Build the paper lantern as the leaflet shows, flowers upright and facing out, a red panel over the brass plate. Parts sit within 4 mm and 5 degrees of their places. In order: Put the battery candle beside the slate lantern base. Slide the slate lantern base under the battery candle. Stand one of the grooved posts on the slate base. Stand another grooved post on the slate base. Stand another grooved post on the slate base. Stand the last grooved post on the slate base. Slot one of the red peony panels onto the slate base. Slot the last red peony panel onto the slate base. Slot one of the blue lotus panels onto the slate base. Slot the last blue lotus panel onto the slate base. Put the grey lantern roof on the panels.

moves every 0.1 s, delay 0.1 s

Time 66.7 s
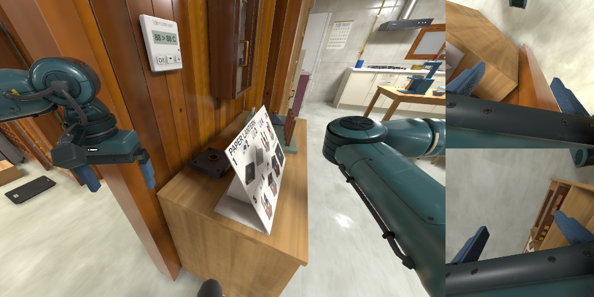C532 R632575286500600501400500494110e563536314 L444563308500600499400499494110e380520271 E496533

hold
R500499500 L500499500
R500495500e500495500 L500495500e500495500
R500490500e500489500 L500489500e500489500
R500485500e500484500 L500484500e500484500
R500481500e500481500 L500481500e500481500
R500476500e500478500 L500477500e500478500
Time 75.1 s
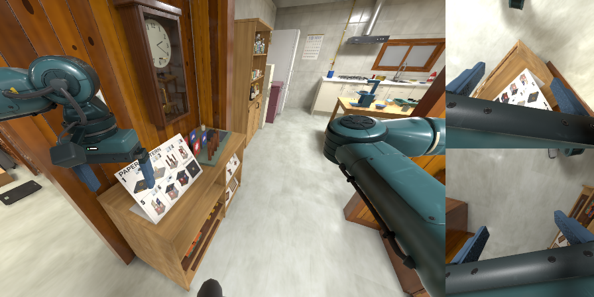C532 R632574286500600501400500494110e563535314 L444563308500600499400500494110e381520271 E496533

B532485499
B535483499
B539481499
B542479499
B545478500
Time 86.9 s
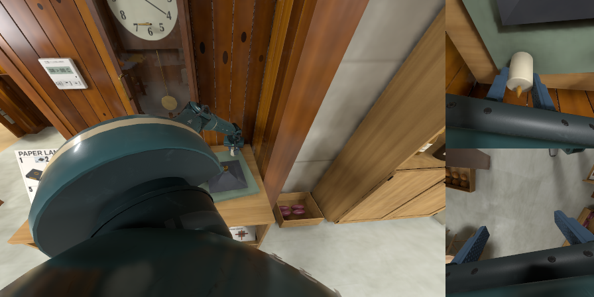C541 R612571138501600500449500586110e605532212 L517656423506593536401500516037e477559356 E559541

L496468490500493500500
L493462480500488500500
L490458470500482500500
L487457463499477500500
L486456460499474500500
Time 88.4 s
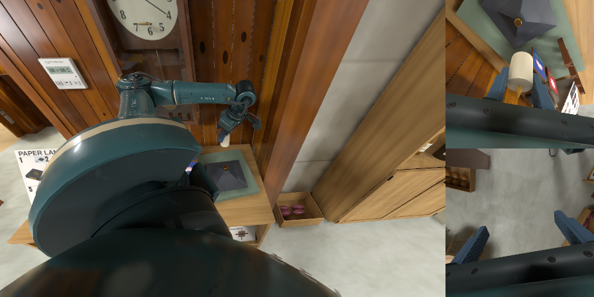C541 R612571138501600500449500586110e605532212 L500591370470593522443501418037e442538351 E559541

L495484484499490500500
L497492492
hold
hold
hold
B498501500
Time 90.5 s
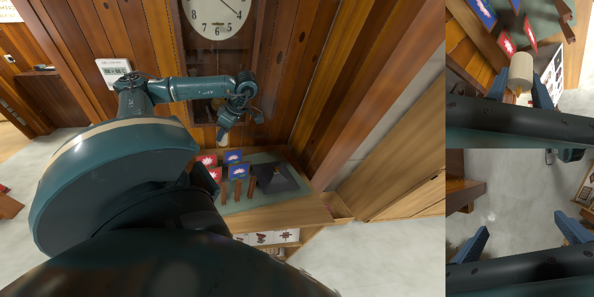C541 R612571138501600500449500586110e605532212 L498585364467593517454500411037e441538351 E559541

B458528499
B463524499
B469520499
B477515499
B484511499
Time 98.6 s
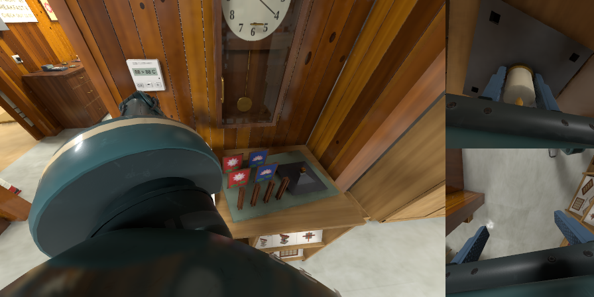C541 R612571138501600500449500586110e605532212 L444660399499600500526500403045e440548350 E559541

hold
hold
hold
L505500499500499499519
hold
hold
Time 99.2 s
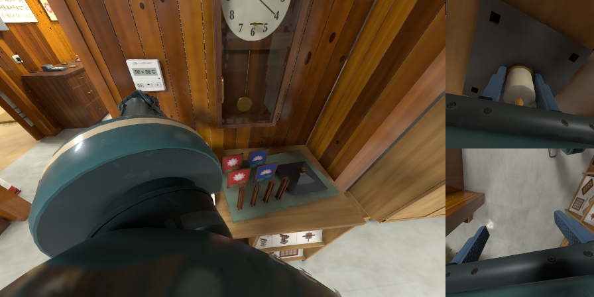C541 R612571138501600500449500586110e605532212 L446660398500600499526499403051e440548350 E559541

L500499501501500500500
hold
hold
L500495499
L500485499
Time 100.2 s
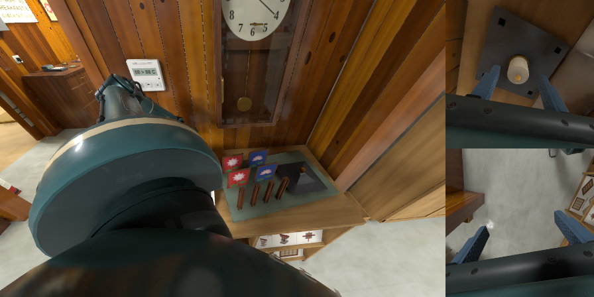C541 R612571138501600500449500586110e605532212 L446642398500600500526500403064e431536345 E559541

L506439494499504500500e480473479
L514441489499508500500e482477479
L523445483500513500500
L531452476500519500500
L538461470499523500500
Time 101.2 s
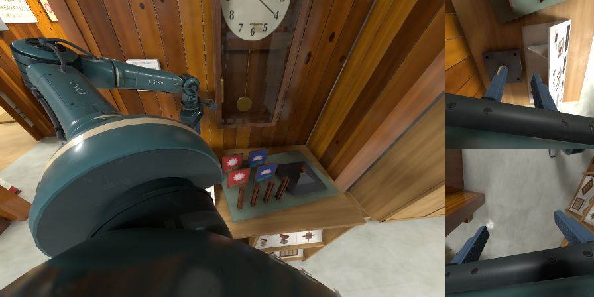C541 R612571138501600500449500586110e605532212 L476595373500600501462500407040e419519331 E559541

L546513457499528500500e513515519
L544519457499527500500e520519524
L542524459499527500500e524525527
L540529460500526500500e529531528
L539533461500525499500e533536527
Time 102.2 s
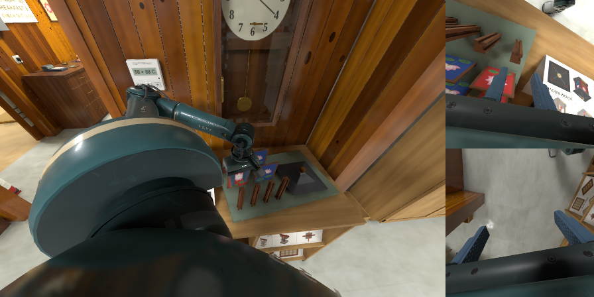C541 R612571138501600500449500586110e605532212 L515619334500600500405500470040e444547352 E559541

L503504496
L500501499
hold
hold
L501510502499500500500
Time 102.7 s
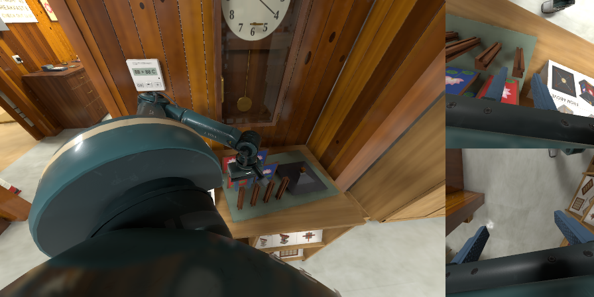C541 R612571138501600500449500586110e605532212 L518621331500600500403500475040e448550353 E559541

L501521503499501500500
L501526502
L500525501
L500519500
L500511500
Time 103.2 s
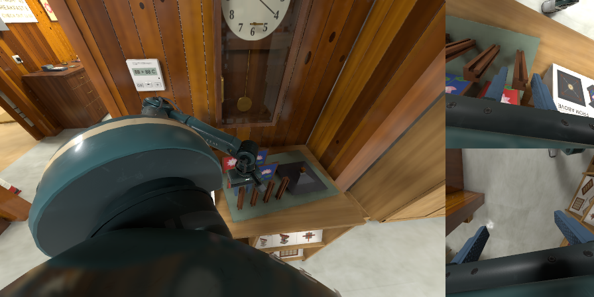C541 R612571138501600500449500586110e605532212 L518632332499600499403499476040e450554353 E559541

L500505500
hold
hold
L500499500500500500460
hold
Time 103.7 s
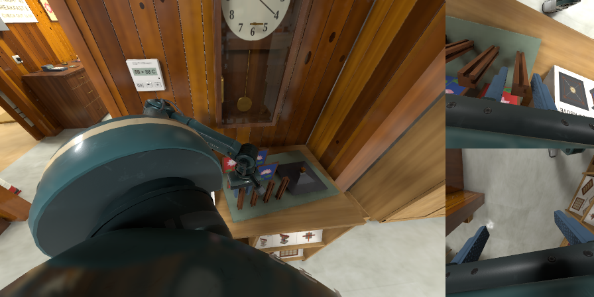C541 R612571138501600500449500586110e605532212 L518634332499600499403499476037e450555353 E559541

hold
hold
hold
hold
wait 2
L500490500
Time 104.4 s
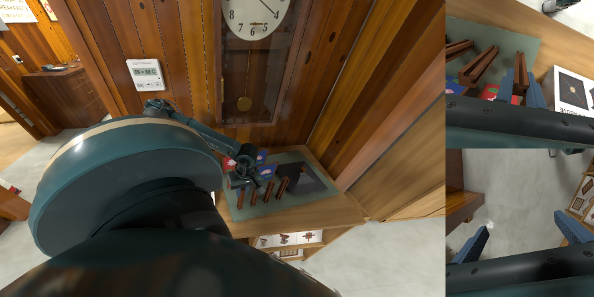C541 R612571138501600500449500586110e605532212 L518634332500600499403499476020e450555353 E559541

L500477500
L500462500
L500452500
L499445500499500500500
L499441500
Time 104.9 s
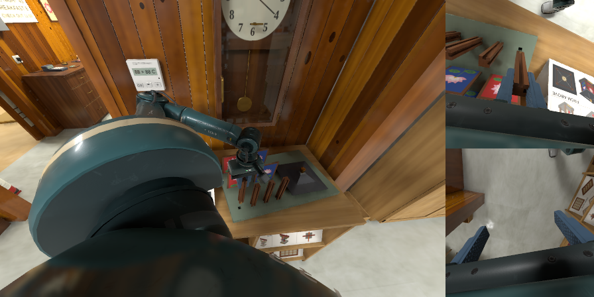C541 R612571138501600500449500586110e605532212 L518616332500600499403500476020e448550353 E559541

L499440500
L497439501
L492440506
L485441513
L475448522500501500500
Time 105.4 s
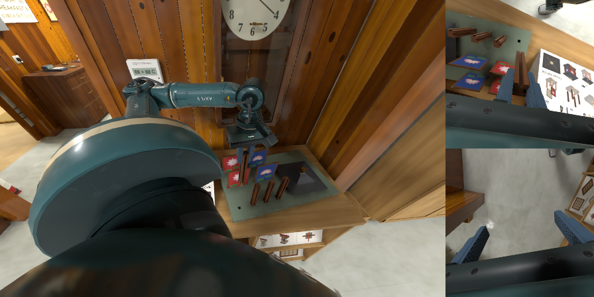C541 R612571138501600500449500586110e605532212 L516584334500600499403500476020e444542352 E559541

L466457530
L459468536500501500500
L456478540500502500500e462482471
L455485542
L454490544500502501500
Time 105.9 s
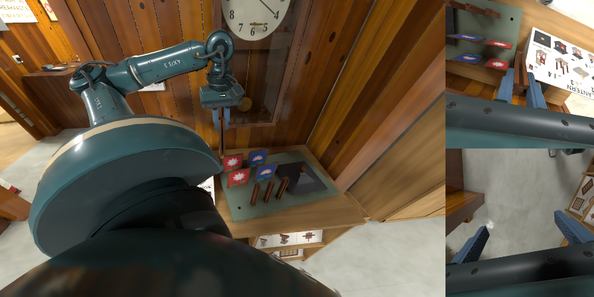C541 R612571138501600500449500586110e605532212 L494565355501600499402501479020e423529338 E559541

L455494546500502501500
L457498548501503501500e488488484
L460504550501503501500e493490490
L462509551501503501500
L467517553501503500500
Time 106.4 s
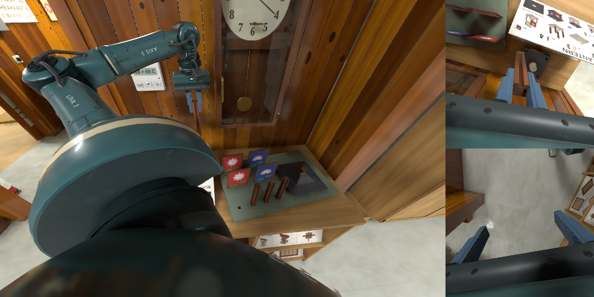C541 R612571138501600500449500586110e605532212 L473564377500600498401500483020e417525331 E559541

L472524553501504500500
L479531552500504501500
L485538549500504501500
L490546543501504501500
L493550535501504501500
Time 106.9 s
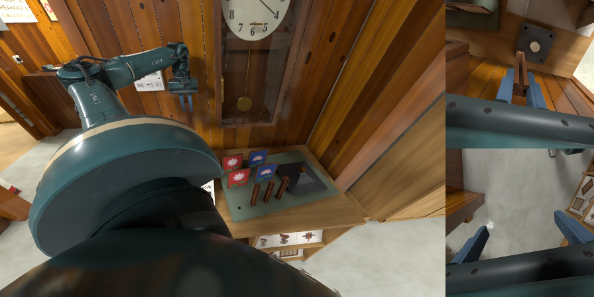C541 R612571138501600500449500586110e605532212 L461579404501600497401501490020e423528338 E559541

L496552526
L499553519501502500500
L500552512
L500551507
L501549503
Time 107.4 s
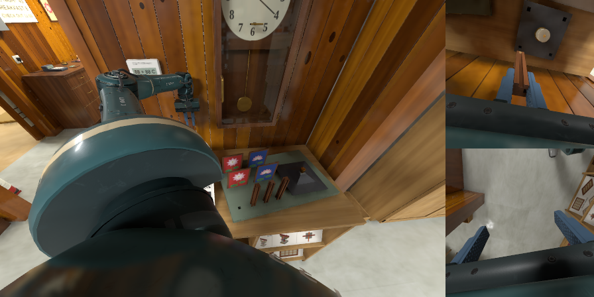C541 R612571138501600500449500586110e605532212 L459606415501600498400501494020e433535346 E559541

L501545501
L501536500
L501525500
L500512500
L500504500
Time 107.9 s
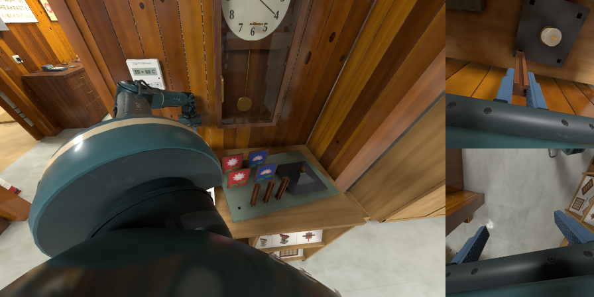C541 R612571138501600500449500586110e605532212 L459626416501600498400501494020e439542350 E559541

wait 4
L501499500
hold
L501500500
hold
hold
L500503499501500501500
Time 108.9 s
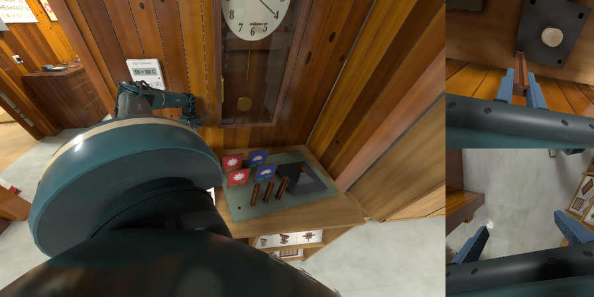C541 R612571138501600500449500586110e605532212 L459626416501600498400501494020e439542350 E559541

L500506498501500502500
L499508498
L499508500
L499508500
L500509500
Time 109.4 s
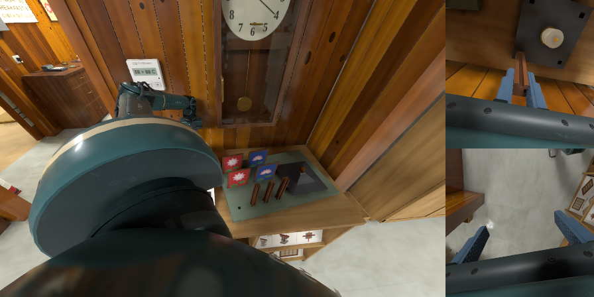C541 R612571138501600500449500586110e605532212 L459629415499600499400499494020e440543350 E559541

L500509500
L500508500
L500505500
hold
hold
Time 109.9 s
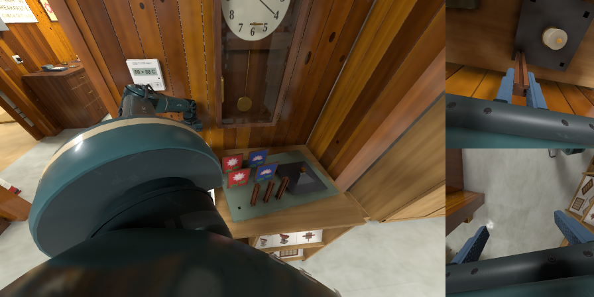C541 R612571138501600500449500586110e605532212 L459633415499600499400499494020e441544351 E559541

hold
L500502500500501500521
hold
hold
hold
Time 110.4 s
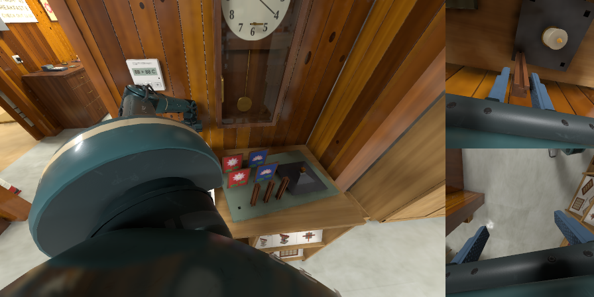C541 R612571138501600500449500586110e605532212 L459633415499600499400499495038e441544351 E559541

hold
hold
L500494500
L500484500
L502471498
L505459494500502500500
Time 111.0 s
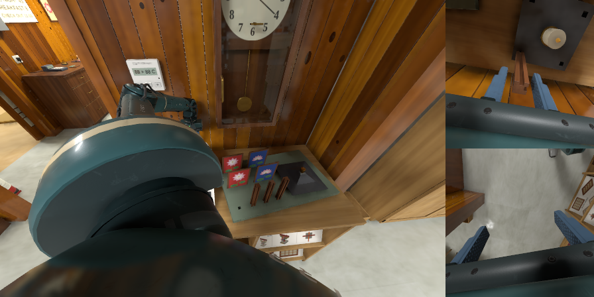C541 R612571138501600500449500586110e605532212 L459629415499600499400499494041e438541350 E559541

L513460482501508500500
L526474466503516500500e475478484
L536489455503522500500
L540496452503523499500
L541499452503523499500
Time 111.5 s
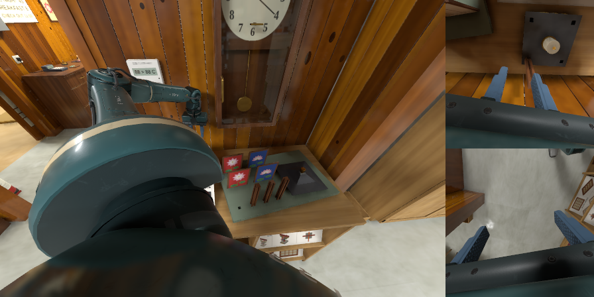C541 R612571138501600500449500586110e605532212 L469615402499600503401499515041e429532344 E559541

L543499452503524499500
L544499452503524498500
L545499453503524498500
L546500454502523498500
L547500454502523497500
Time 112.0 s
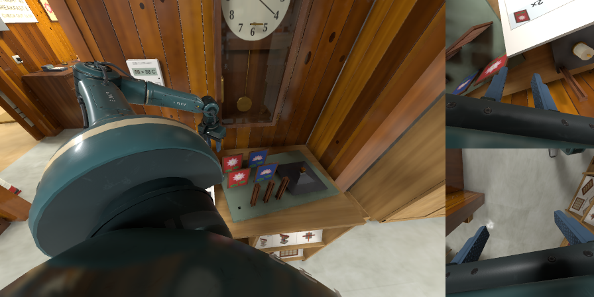C541 R612571138501600500449500586110e605532212 L494614374505599509420498560041e428530343 E559541

L547499455502523497500
L547498455502524497500
L548498456501524497500
L548499456501523497500
L545503460501521497500
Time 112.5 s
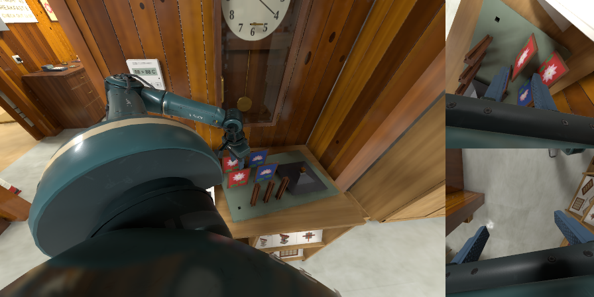C541 R612571138501600500449500586110e605532212 L517613352514599509449499586041e437539349 E559541

L539512465501518497500e535524513
L528518475500513497500e528520507
L514520488500507498500e514512503
L503517496e507507500
hold
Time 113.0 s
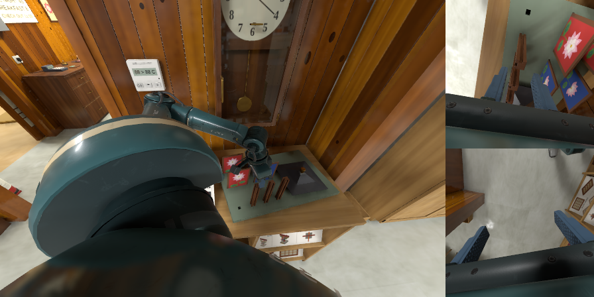C541 R612571138501600500449500586110e605532212 L534619336520598505475500597041e452551354 E559541

L500502500
hold
hold
hold
L500511500
L501522501
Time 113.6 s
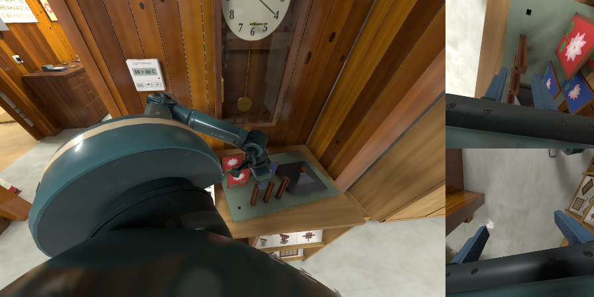C541 R612571138501600500449500586110e605532212 L535621336521598505475500597041e453552354 E559541

L501526501
L500524500
L500518500
L500511500
L500505500500500500500
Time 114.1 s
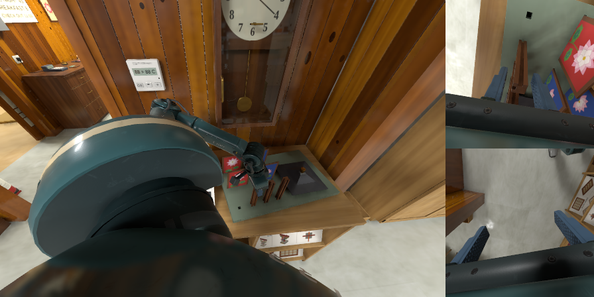C541 R612571138501600500449500586110e605532212 L535633336520598505475500597041e455556354 E559541

hold
L500500500
L500500500500500500460
hold
hold
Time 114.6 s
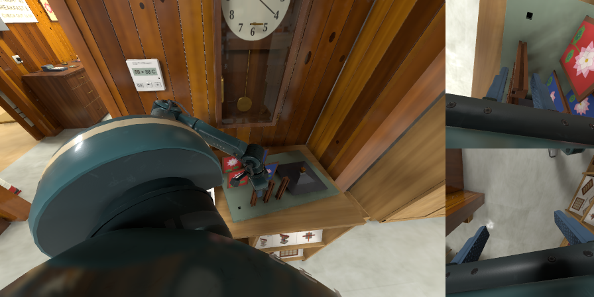C541 R612571138501600500449500586110e605532212 L535634336520598505475500597034e455556354 E559541

hold
hold
hold
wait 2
L500489500
L500476500
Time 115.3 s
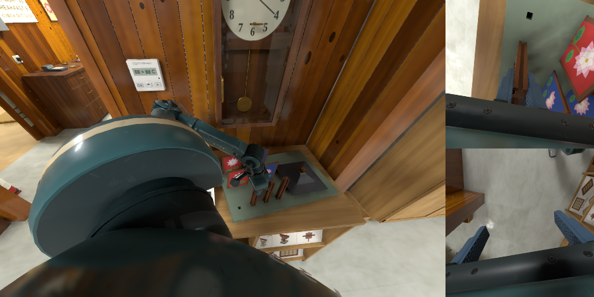C541 R612571138501600500449500586110e605532212 L535634336520598505475500597020e455556354 E559541

L500462501
L500451500
L499443502
L495440504499498501500
L486443513499494501500
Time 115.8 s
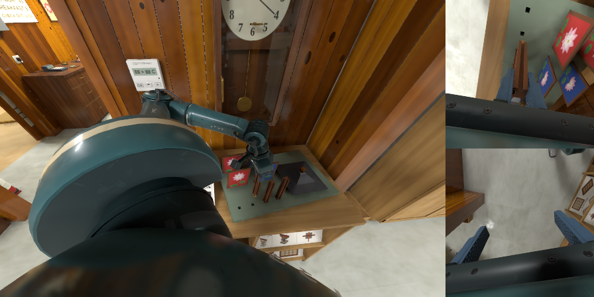C541 R612571138501600500449500586110e605532212 L534610337520598505475500597020e451549354 E559541

L477450523500491500500
L466465533500487500500
L458481540500483500500
L454495545500481500500
L453504546500481500500e466480474
